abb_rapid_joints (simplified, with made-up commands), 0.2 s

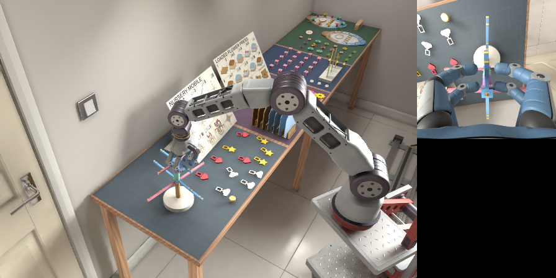R joints 40 42 76 0 62 -59, 776 -423 1021, 0 0 -100, 94 33 0, 26, tips 18 -21 130, 18 21 131, -18 21 131, -18 -21 130. Torso joints 441. Base. Camera 1164 559 2047, -34 -68 -64, -89 45 0
MoveAbsJ [39.8,41.5,76.3,0.0,62.5,-59.3], v10, fine, tool0;
g_MoveTo 25.6;
Set_thumb [18.0,-20.9,130.4];
Set_index [18.4,20.7,130.6];
Set_middle [-18.4,20.8,130.6];
Set_ring [-18.4,-20.6,130.2];
Set_torso [441.2];
Set_base [0.0,0.0,0.0];

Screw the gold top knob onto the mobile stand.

MoveAbsJ [41.4,36.1,83.3,1.2,60.5,-59.5], v200, fine, tool0;
g_MoveTo 25.3;
Set_thumb [18.0,-20.8,130.4];
Set_index [18.4,21.0,130.7];
Set_middle [-18.4,20.4,130.9];
Set_ring [-18.4,-20.7,130.1];
Set_base [-0.1,0.1,0.0];
